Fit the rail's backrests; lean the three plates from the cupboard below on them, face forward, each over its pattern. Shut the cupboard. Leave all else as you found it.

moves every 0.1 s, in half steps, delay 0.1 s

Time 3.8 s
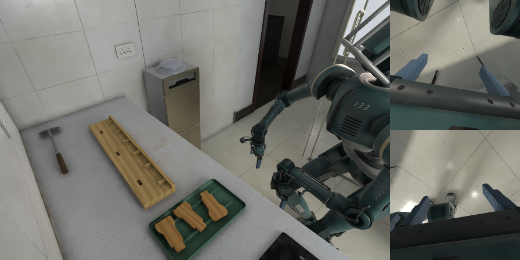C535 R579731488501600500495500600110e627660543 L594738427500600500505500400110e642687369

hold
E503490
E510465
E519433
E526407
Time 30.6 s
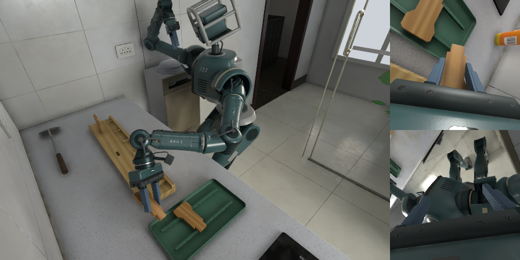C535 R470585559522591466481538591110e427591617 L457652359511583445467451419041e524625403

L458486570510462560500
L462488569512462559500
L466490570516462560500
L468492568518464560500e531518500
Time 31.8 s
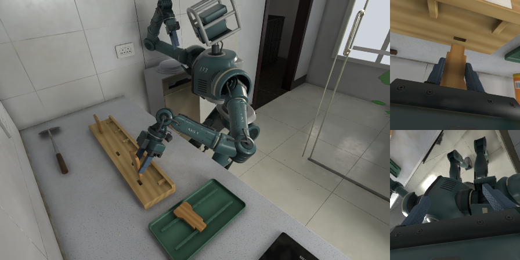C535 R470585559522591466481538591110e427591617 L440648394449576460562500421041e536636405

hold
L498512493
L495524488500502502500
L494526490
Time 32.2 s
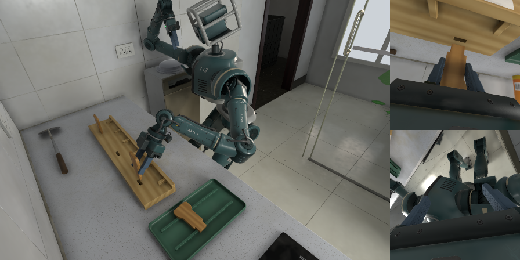C535 R470585559522591466481538591110e427591617 L439650394449576460562501421041e536636405

L497522495
L500516500
L500516500
L500520500
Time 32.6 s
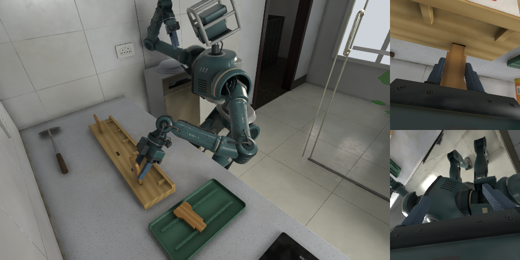C535 R470585559522591466481538591110e427591617 L439655393448575460561501421041e538638406

L500528498
L499524498
L498520500
hold
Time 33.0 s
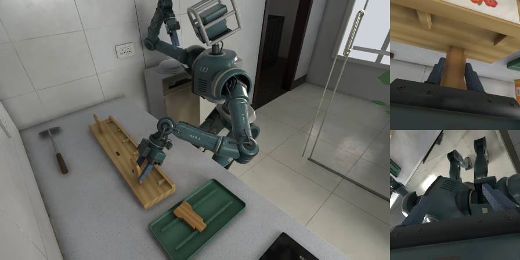C535 R471585559522591466481538590110e427591617 L439656393447574460561501421041e539638406

hold
L499530498
L499542498
L499548498
L499548498
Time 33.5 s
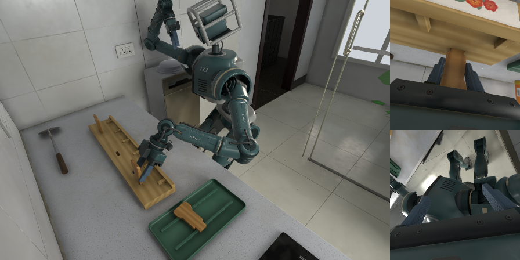C535 R471585560522591466481538590110e427591617 L439658393446574459561501421041e540639406

L496540499
L498536500
L498528500
L498518500
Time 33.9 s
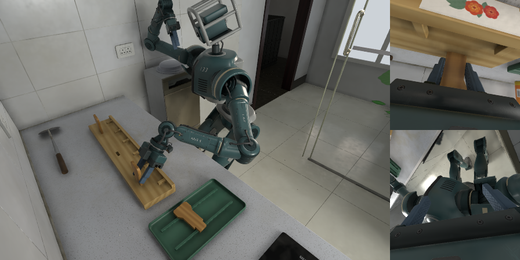C535 R471585560522591466481538590110e427591617 L439660393446573458561500421041e540639406

L498508500
L498498500
L500496500
hold
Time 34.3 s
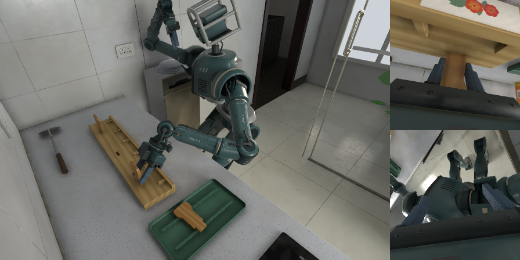C535 R470585559522591466481538591110e427591617 L439660393448575460561500421041e539639406

L500496500
hold
L500496500500500500529
L500498500
L500504500
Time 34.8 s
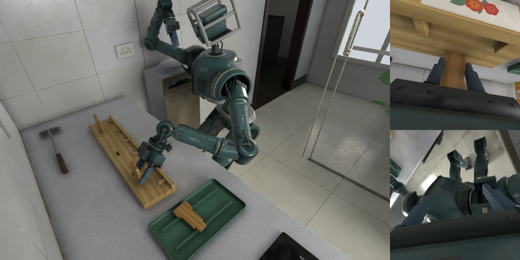C535 R470585559522591466481538591110e427591617 L439659393448575460561500421047e539639406

hold
L503500503
L517484515
L532470520500498500500
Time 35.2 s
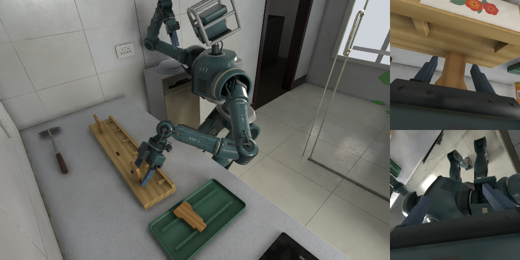C535 R470585559522591466481538591110e427591617 L439660393448575460561500421070e539639406

L550470513501490494500
L561484497502482484488
L559506470499476471500
L555520446492478457500
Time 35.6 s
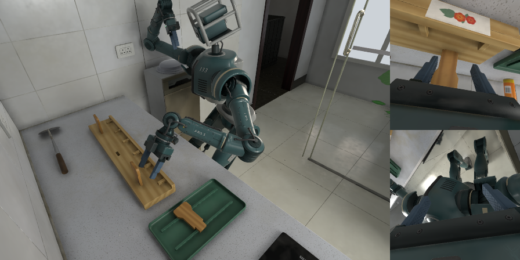C535 R470585559522591466481538591110e427591617 L449654395455578457567498426068e544635405

L537514443482498448500
L519498451472518446500
L503484462466532446500
L493478469464538448500
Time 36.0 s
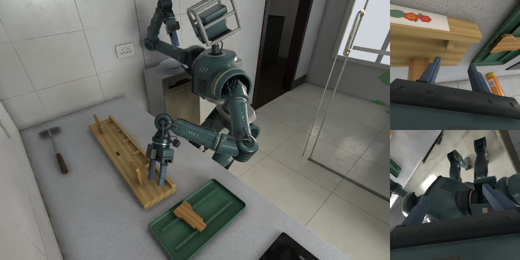C535 R470585559522591466481538591110e427591617 L457656384485582445562464430058e537634404

L486474474463542449500
L484470475463542451500
L483468479461542451500
L480468481461542451500
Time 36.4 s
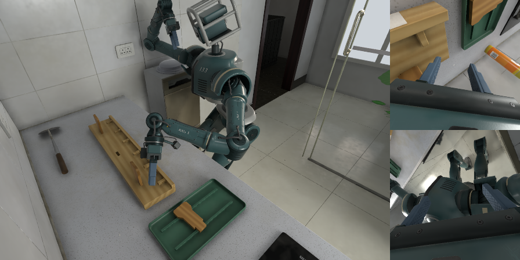C535 R470585559522591466481538591110e427591617 L455650378494568427519429432058e530631404

L478468482461542451500
L480466482459540450500
L482466483459538450500
L484466482459536450500
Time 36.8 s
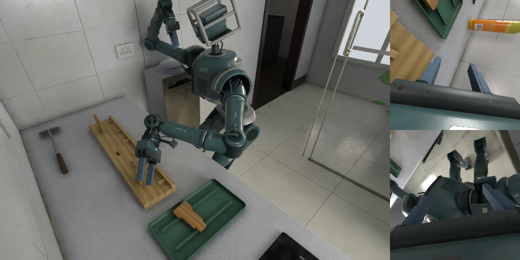C535 R470585559522591466481538591110e427591617 L450643374490546412472414458058e528628403

L486466482459536448500e520476493
L491468479462532445500
L509474471468524438500
L532484465479514437500
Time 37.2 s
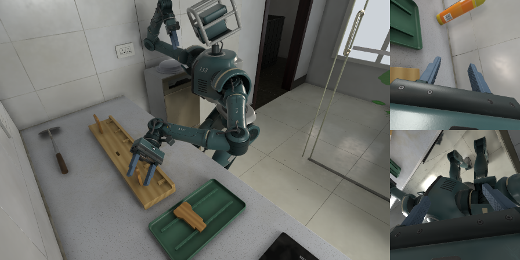C535 R470585559522591466481538591110e427591617 L447636370480524405433426496058e531623402

L556504465503496447500
L572520467526480463500
L573530473539470477500
L569532480543468486500
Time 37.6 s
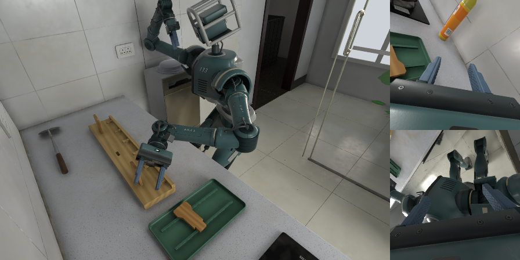C535 R470585559522591466481538591110e427591617 L458636362490531405410457496058e538619401

L564534485546468491500
L563534487547468493500
L561532489547470495500
L558530492548472498500
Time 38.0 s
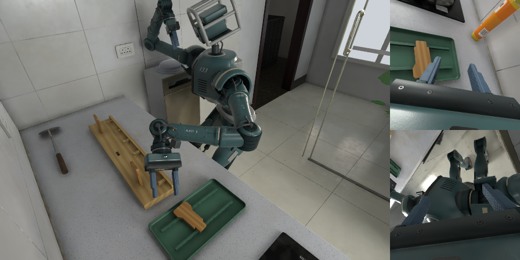C535 R470585559522591466481538591110e427591617 L472643358515560421412473462058e539618401

L555530493548472498500
L551530494546474499500
L540524498537478499500
L531516500527484499500
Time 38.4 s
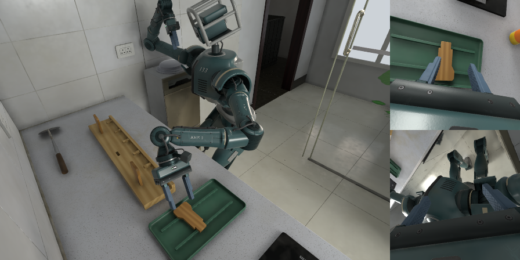C535 R470585559522591466481538591110e427591617 L485650356530582452422492438058e540617401

L515508500515492500500
L504502499
L500500500
hold
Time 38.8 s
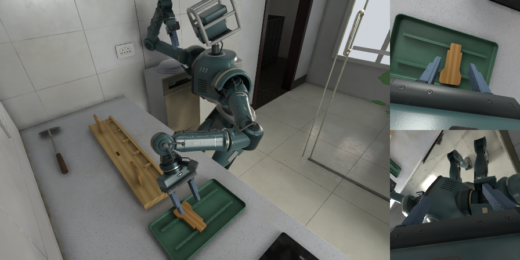C535 R470585559522591466481538591110e427591617 L489652356534587465427501432058e540617401

hold
hold
L503520497
L505540495500498500500
L506552493498496500500
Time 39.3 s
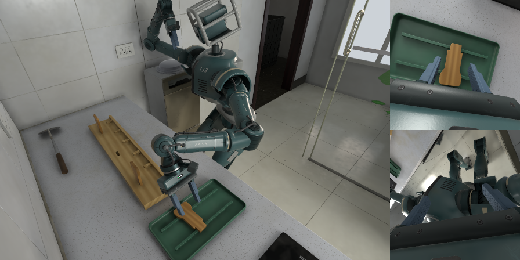C535 R470585559522591466481538591110e427591617 L489655356534587465427501431058e540618401

L506552493
L505542495
L502532499500500502500
L500524500
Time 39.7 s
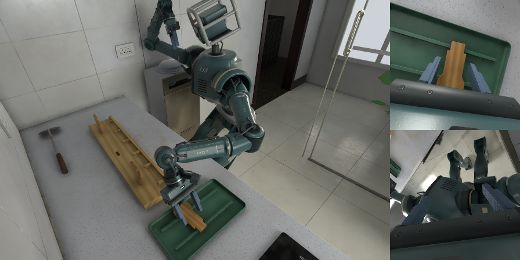C535 R470585559522591466481538591110e427591617 L490665355535587465428500430058e541620401

L500520500e500498500
L500512500e502498500
Le502498500
hold
